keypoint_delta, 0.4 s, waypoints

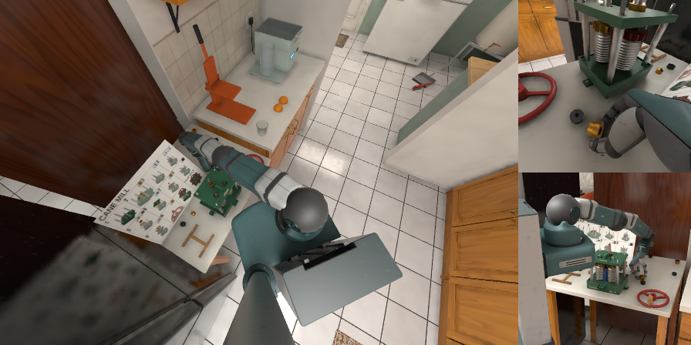R -250 910 484, 46 84 28, 6 28 -96, 17, tips 15 22 124, 16 64 125, 7 43 68. Base. Camera 929, 0 90 44, 100 0 0

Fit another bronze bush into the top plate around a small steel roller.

R501466493496502494493496524t500507499i501494498m500500496 B500500500
